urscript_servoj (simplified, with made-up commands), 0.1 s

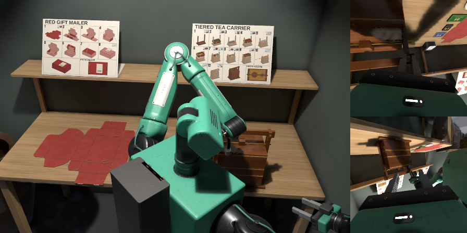R joints 77 84 -90 123 -21 49 -90, 425 -230 987, 0 96 -28, -100 -1 -2, 55. L joints 138 22 -122 133 -81 99 135, 432 206 1062, 34 65 -68, -72 64 26, 12. Torso joints 566. Base. Camera -415 -506 1868, 54 64 -55, 77 -64 1
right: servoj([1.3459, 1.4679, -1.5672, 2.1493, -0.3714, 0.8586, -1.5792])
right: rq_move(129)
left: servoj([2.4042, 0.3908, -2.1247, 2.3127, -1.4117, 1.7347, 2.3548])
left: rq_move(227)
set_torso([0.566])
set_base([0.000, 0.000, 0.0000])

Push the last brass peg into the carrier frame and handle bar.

left: servoj([2.4046, 0.3910, -2.1247, 2.3113, -1.4111, 1.7358, 2.3521])
left: rq_move(181)
